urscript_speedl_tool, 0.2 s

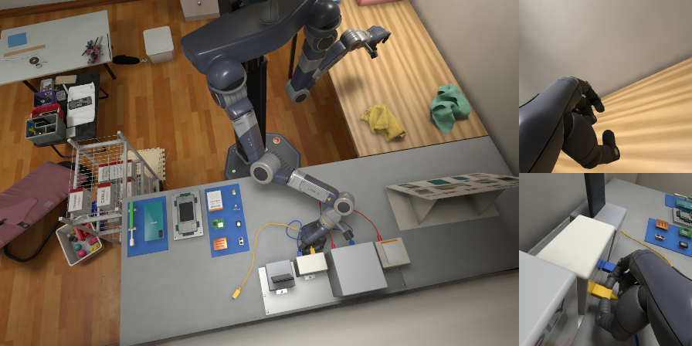R 181 1112 182, 6 89 -45, -98 -4 -22, 5, tips 16 33 107, 18 60 108, 7 45 62, -11 43 56, -22 41 51. L 535 970 1073, 42 87 28, -73 50 -47, 16, tips 17 -25 106, 17 -69 108, 7 -43 74, -10 -40 66, -21 -39 59. Base. Camera 1157, -1 91 41, 100 1 0

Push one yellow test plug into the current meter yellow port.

speedl(in_tool([-0.001, 0.001, -0.001, 0.00, 0.00, 0.00]), a=5) # right
rq_move(255) # right
set_thumb([-0.004, -0.019, 0.017]) # right
set_index([-0.006, 0.016, 0.018]) # right
set_middle([0.000, 0.000, 0.000]) # right
set_ring([0.000, 0.000, 0.000]) # right
set_little([0.000, 0.000, 0.000]) # right
speedl(in_tool([0.000, 0.000, 0.000, 0.00, 0.00, 0.00]), a=5) # left
rq_move(211) # left
set_thumb([0.000, 0.000, 0.000]) # left
set_index([0.000, 0.000, 0.000]) # left
set_middle([0.000, 0.000, 0.000]) # left
set_ring([0.000, 0.000, 0.000]) # left
set_little([0.000, 0.000, 0.000]) # left
set_base([0.000, 0.000, 0.00])
